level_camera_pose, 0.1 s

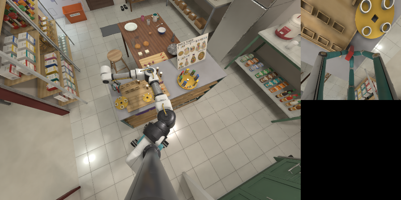R -365 967 520, 0 100 0, -90 0 -43, 13, tips 0 -16 199, 8 8 197, -8 8 197. Base. Head -50 68. Camera 1042, 0 93 37, 100 0 0
R409742380500600500410500457013t500500500i500500500m500500500 B500500500 E500500

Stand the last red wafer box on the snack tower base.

R409742380500600500410500457000t500511496i494493497m507493497
